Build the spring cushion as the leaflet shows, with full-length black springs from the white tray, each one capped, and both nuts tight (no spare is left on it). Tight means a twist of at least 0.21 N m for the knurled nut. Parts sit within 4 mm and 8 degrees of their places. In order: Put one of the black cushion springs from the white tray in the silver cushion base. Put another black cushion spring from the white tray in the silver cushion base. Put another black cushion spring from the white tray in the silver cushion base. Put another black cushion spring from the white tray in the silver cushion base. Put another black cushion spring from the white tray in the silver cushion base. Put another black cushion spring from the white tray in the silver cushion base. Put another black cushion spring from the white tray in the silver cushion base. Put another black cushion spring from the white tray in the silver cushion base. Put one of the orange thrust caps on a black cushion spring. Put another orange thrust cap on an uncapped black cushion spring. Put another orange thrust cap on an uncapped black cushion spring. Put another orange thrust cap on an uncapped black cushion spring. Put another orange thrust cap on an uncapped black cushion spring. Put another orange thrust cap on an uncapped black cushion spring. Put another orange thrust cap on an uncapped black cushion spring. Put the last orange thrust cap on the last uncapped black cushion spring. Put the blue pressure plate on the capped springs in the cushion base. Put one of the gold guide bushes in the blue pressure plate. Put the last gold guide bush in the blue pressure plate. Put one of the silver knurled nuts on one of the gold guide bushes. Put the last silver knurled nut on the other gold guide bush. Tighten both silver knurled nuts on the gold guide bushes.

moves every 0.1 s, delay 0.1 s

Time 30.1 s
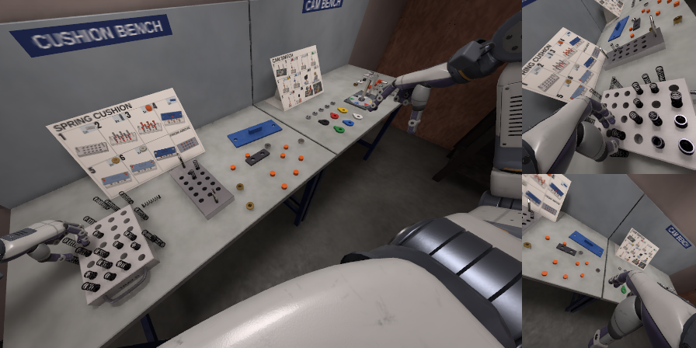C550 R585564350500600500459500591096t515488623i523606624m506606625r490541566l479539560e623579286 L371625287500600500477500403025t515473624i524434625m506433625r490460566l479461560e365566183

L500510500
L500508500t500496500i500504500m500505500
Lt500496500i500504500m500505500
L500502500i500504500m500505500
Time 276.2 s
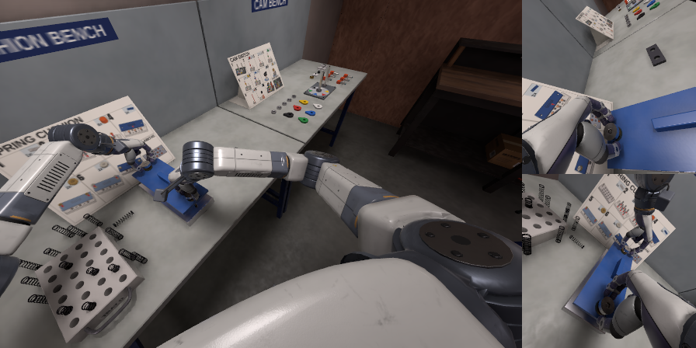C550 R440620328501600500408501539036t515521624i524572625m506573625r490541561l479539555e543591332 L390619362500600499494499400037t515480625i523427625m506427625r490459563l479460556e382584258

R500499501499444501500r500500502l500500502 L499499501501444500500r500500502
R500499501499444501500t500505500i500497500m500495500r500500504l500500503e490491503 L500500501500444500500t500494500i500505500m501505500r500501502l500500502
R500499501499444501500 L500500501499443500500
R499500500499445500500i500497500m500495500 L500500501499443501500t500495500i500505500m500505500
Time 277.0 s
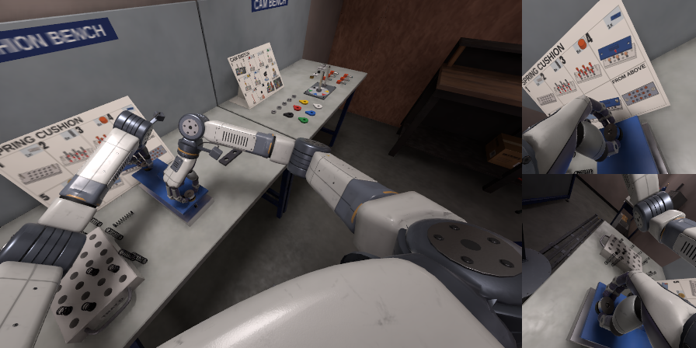C550 R440620328500600500437500422027t515526624i524568625m506568626r490540566l478539560e532585333 L390619362500600501594500467028t515475625i524432625m507432625r490460566l478461559e397586271

R501500499500553499500t500509498i499497499m499494498r500500497l501501498 L500500498499552500500r500500497l501500497
R499500500500556500500t501515496i499494498m499491497 L499500499499556500500t500483495i499506498m500509497r500500497
R499500500500556501500t502516496i499492498m500490497r500500497l501501497 L499500499500556500500t498484496i499507498l500500498
R500500500500555501500t502516496r500500497 L499500499500556499500r500500497l500500498
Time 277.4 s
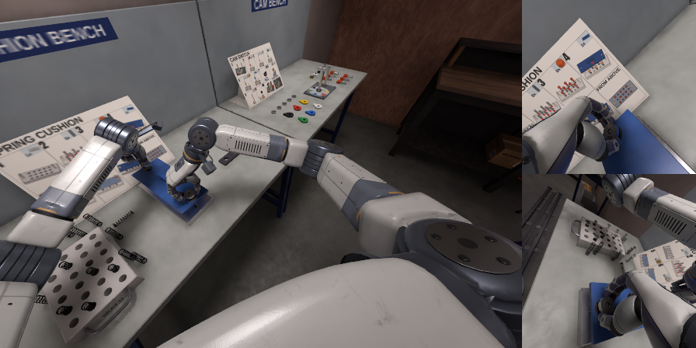C550 R440620328501600500403501477025t515527624i524568625m506567625r490540564l479540558e543587334 L390619363500600500556500417024t517473624i523434625m506433625r491460562l479461556e386587261

R500500500500554501500l500500498 L499500500500555499500l500499498
R499500500500553500500r500500497l500500498 L498500500500554499500r500500497l500499498
R499500500500553500500r500500497l500500498 L498500500501553499500
R499500500500553500500t501510498i499496499m500495498r500500499 L498500500501553499500t499490497i500504499m500505498
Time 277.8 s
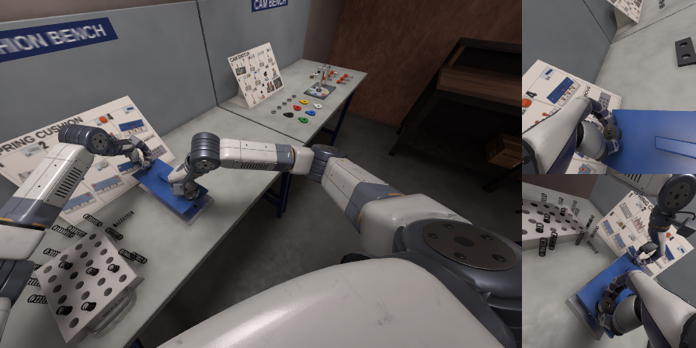C550 R440620328500600500411500545024t515527624i524567625m507566625r491540560l479540555e540592332 L390619362499600499488499401024t517473624i523434624m506433625r491460559l479460553e383584259

R499500501500551500500t500502500i500499500m500499500r500500501l500500501 L498500501500551499500t500498500i500501500m500501500r500500501l500500501
R499500501501543499500t500498500i500502500m500502500 L499500501500544499500t500502500i500498500m500498500
R499500501500513499500t500497500i500504500m500504500 L500500501500514499500t499504500i499497500m500496500
R500501500500479499500t501497500i500505500m500504500r500500501 L500500501500479500500t498504500i500496500m500495500
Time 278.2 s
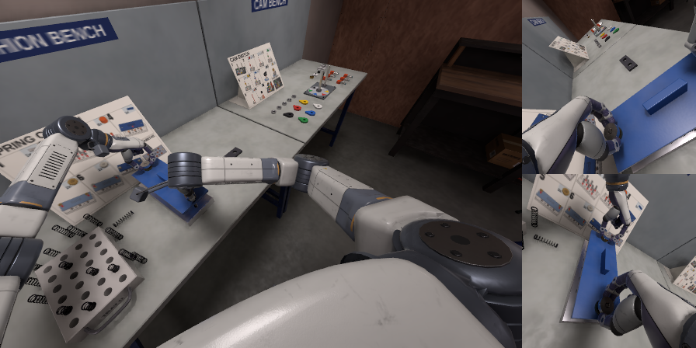C550 R440619328499600500452500588029t514524624i524568625m507568625r491540561l479540555e530595328 L389619362500600500434500425028t518475625i524432625m507432625r491460559l478460554e388579268

R501501500500456499500i500503500e534489513 L500500500500456500500m500497500
R501500500500449500500m500502500 L502499499501450500500t499503500i500499500r500500502l500501501e487520473
R501499500500446500500t500499500m500502500r500500502l500500502 L502500499501447500500t499502500i500499500r500500503l501501503
R500500501500445500500l500499502 L501500501501446500500m500499500r499499503l501502503
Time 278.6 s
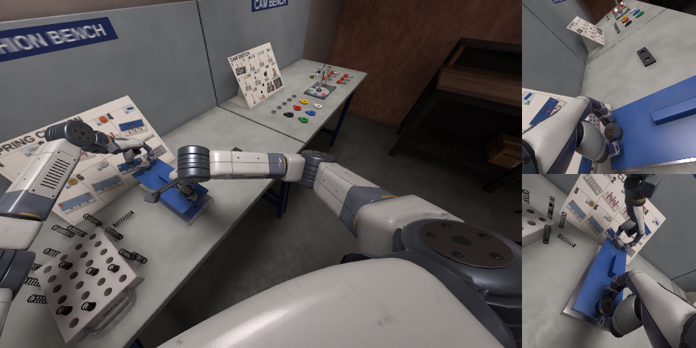C550 R440620328501600500414500552034t515522624i524572625m507572626r491540562l479540556e542591332 L390619362499600500481500402035t516479625i524429625m507428625r491460560l478460555e383586258

R500500501499444500500t500499500r500500502l500499503 L500500501500444500500i500499501r499499503
R499500501499444501500t500503500i500498500m500497500r499500503 L500500501500444500500t499496500i500501501m500502500r500500504l500500503
R500499501499445501500t500505500i500496500m500494500 L500500501500444500500t499494500i500504500m500505500r500500503
R499499501499444501500t500505500i500496500 L500500501500445500500i500506500
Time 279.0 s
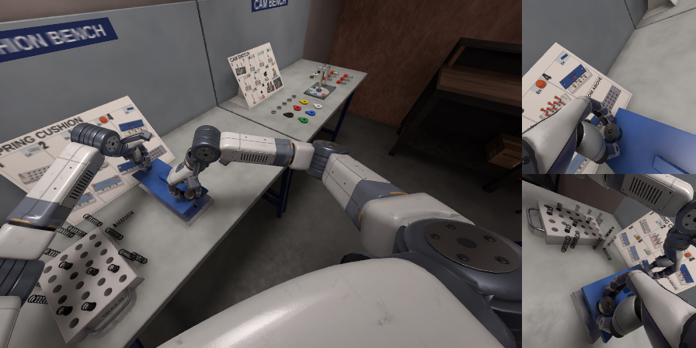C550 R440620328501600501402501482033t515523624i524571625m507571626r490540565l478539559e543586334 L390619362500600500551500414034t515477625i524429626m507428625r490460565l479461559e388589262

R499499500499444500500t500504500i500496500m500495500l501500501 L500501501499445500500t500495500i500505500m500505500
R499499499499446500500t500501500i499500500m500498499 L500501500499446500500t501497499i500501500m500501500
R500499500499473501500t501508498i499497499m499496498r500500499l500500499 L500500500499473501500t502490498i500502499m500502499r500500498l500500498
R500500500499512501500t501515496i499495499m499494498r500500497l500500497 L500500500499511501500t502484496i499505498m499505498r500500497e491499493
